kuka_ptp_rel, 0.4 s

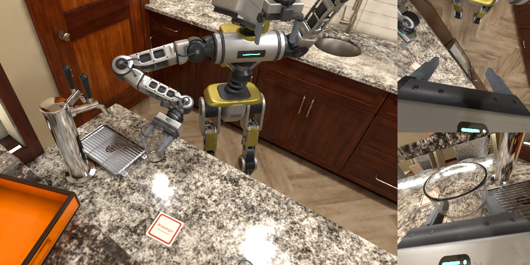R joints 17 82 -51 140 -10 -99 -72, 375 -430 118, 66 -69 -31, -72 -69 0, 81. L joints 156 9 -104 76 -26 104 -112, 289 -2 466, 0 0 -100, 0 100 0, 110. Torso joints 473. Camera 1110 -411 881, -70 15 -69, 17 98 4

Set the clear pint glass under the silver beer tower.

R: PTP_REL {A1 -3.01, A2 12.38, A3 -0.58, A4 -2.70, A5 11.14, A6 -1.54, A7 15.08}
R: GRIP(70.7)
